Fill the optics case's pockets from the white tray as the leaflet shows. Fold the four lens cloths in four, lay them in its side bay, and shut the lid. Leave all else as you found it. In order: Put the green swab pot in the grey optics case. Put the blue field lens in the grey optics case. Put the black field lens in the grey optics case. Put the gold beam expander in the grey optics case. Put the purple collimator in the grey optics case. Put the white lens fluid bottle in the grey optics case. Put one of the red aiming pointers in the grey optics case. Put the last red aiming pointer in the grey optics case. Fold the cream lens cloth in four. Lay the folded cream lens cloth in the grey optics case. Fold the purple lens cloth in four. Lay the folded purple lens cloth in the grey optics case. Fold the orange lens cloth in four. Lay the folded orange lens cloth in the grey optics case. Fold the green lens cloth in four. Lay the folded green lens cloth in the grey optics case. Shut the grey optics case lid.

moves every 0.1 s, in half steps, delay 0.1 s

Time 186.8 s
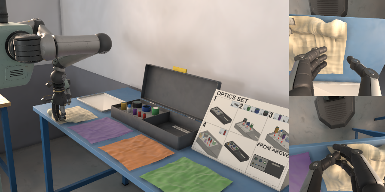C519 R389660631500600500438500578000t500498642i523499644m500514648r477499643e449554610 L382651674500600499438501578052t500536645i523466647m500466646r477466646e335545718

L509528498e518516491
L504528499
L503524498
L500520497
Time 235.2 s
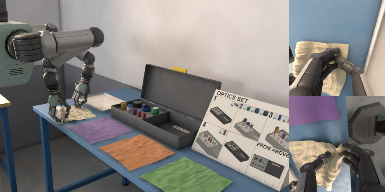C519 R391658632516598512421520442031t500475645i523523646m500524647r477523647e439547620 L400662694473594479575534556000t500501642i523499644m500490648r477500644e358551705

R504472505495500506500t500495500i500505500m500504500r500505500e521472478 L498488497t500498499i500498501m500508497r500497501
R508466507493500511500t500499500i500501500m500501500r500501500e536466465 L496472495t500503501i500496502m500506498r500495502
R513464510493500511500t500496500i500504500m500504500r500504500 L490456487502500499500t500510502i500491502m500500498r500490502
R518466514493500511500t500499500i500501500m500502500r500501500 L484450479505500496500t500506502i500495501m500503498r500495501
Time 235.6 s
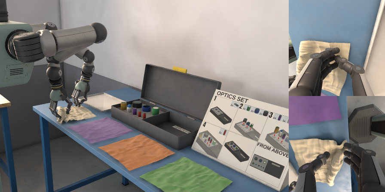C519 R393651634510599507420512441036t500472645i523527647m500526647r477526647e444540614 L399657693473594480576533556000t500505643i523495646m500490648r477496646e356547707

R526470520493500508500t500495500i500504500m500505500r500505500 L474454472509500488500t500508502i500494501m500499499r500494501
R531474524496500505500t500499500i500501500m500501500r500501500 L466460463512500483500t500504501i500497501m500500499r500497501
R531478527496500505500t500496500i500504500m500504500r500504500 L463462458514500482500t500506501i500495501m500496500r500495501
R532480528496500505500t500499500i500501500m500501500r500501500 L461464457515500481500t500502500i500498500m500499500r500498500
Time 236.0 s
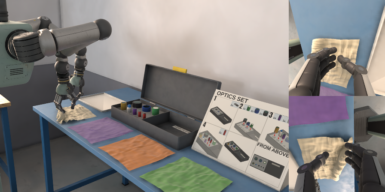C519 R399646640504600503420505441043t500469645i523529647m500530647r477530647e450536606 L393648686484598488579520559004t500512645i523490647m500490646r477490647e344539714

R534480527496500505500t500495500i500505500m500504500r500504500 L460468455514500479500t500504500i500496500m500496500r500496500
R535480526496500505500t500498500i500501500m500501500r500501500 L461470457513500480500t500501500i500499500m500499500r500499500e463472511
R527484519t500496500i500504500m500504500r500504500 L467476464510500487500t500504500i500496500m500496500r500496500e479480506
R517490512498500501500t500493500i500506500m500507500r500507500 L478482474507500492500t500507500i500493500m500493500r500493500e490490503
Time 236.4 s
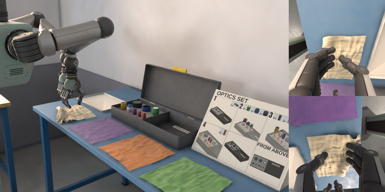C519 R406642645501600501420501440048t500466645i523532647m500532647r477532647e452534602 L386643678497600498580503560009t500514645i523487647m500488646r477487647e336534716

R509496505498500501500t500491500i500509500m500509500r500509500 L489492486t500510500i500490500m500490500r500490500
R503498500 Lt500512500i500489500m500489500r500489500
L499498498500500500500t500512500i500489500m500488500r500488500
L499498498t500510500i500490500m500490500r500490500
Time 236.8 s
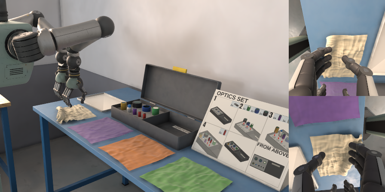C519 R407641646500600500420500440064t500458645i523540647m500540647r477540647e453533601 L384641676500600500580500560033t500526645i523475647m500475647r477475647e335533717

Lt500507500
hold
R499502498t500498500i500502500m500502500r500502500 L500500500t500501500i500500499m500499500r500499500
R502508503t500497500 L504508502t500504500i500497500m500497500r500497500
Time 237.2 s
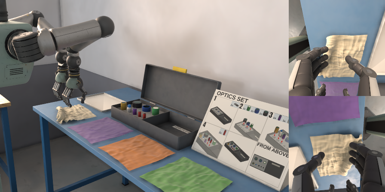C519 R407641646500600500420500440066t500457645i523541647m500541647r477541647e453533602 L384641676500600500580500560045t500532645i523469647m500469647r477469647e335533717

R506516505t500498500 L506518505t500502500i500499500m500499500r500499500
R509526508t500496500i500504500m500504500r500504500 L509526508t500505500i500495500m500496500r500496500
R510532510t500498500i500502500m500502500r500502500 L511532511t500502500i500499500m500499500r500499500
R511534511t500495500i500505500m500505500r500505500e496520511 L513534510t500504500i500496500m500496500r500496500
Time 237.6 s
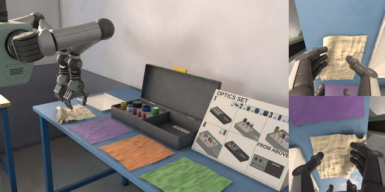C519 R409647648500600500420500440072t500454645i523544647m500544647r477544647e453537603 L386647678500600500580500560051t500535645i523466647m500466647r477466647e336537717

R511534511t500498500i500502500m500502500r500502500 L514534512t500501500i500499500m500498500r500498500
R511534511t500495500i500505500m500505500r500505500 L511532511t500505500i500495500m500495500r500495500
R510532510t500498500i500502500m500502500r500502500 L511530511t500502500i500498500m500498500r500499500
R509530508t500495500i500505500m500505500r500505500 L512530509t500505500i500496500m500496500r500496500
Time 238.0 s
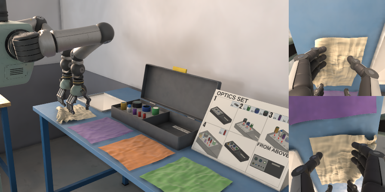C519 R412655651500600500420500440079t500451645i523548647m500548647r477548647e452542605 L389654681500600500580500560058t500538645i523463647m500463647r477463647e339542717

R506526508t500495500i500504500r500504500 L509526505t500507500i500493500m500494500r500493500
R505522506t500496500 L506524505t500510500i500490500m500490500r500490500
R505520504 L504520505t500511500i500489500m500489500r500489500
R503516500 L501516502t500510500i500490500m500490500r500490500
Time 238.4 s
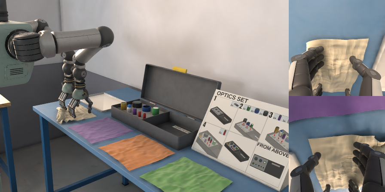C519 R414660653500600500420500440087t500447645i523552647m500551647r477552647e452546606 L391660683500600500580500560075t500547645i523454647m500454647r477454647e340546716

R500512500 L502512499
R499510498 L500510497e509502495
L499506498
R499504496m500501500
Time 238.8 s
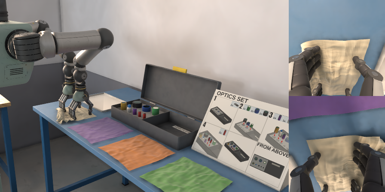C519 R414662653500600500420500440087t500447645i523552647m500552647r477552647e451547607 L391662683500600500580500560086t500553645i523448647m500449647r477448647e342546716

Lt500502499m500499500
hold
Ri500501500r500501500
L496504495m500499500
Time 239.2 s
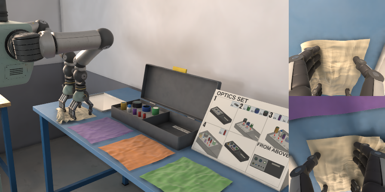C519 R414662653500600500420500440088t500446645i523552647m500552647r477552647e452547606 L391662683499600499580501560088t500554645i523448647m500448646r477448647e342546716

R493504491 L490504490t500501500
R486504485 L483504485
R478504479m500501500 L477504480m500499500
R473504475 L472504476
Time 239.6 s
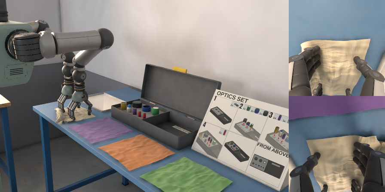C519 R411662651500600500420500440088t500446645i523552647m500552647r477552647e452548606 L389662681499600499580501560089t500555644i523448647m500448646r477448647e341547716

R472502474e496500505 L468504474i500499500
R472502474 L468504474
R472504476 L469502473t500499501
R472502474 L469502473m500498500
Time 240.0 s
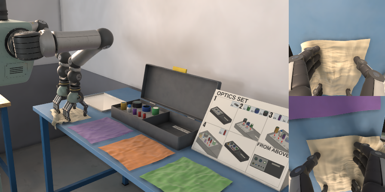C519 R406662647500600500420500440088t500446645i523552647m500552647r477552647e451548607 L383662676499600500580501560089t500555645i523448646m500448646r477448647e340547717

R472502474 L469502473
R470502475 L469502473t500499500
R472502476 L469502473r500499499
R472500476498500501500 L469500473500500500500
